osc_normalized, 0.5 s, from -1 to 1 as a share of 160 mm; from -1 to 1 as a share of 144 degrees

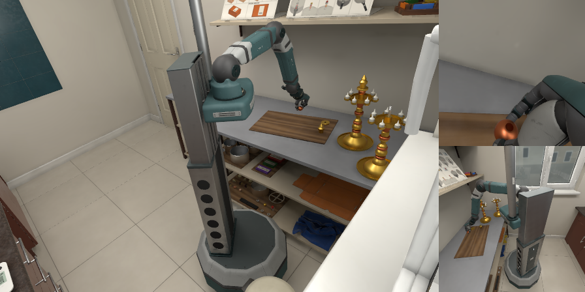R 400 530 103, -16 26 -95, 84 54 0, 14, tips 15 27 124, 15 67 125, 6 43 66. Base. Camera 244 -1036 865, -21 82 -53, 98 15 -15

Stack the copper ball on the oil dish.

[0.229, -0.651, 0.316, 0.001, -0.001, -0.065, 1.00, 0.000, 0.000, 0.000, 0.000, 0.000, 0.000, 0.000, 0.007, -0.013, 0.000, 0.000, 0.000]
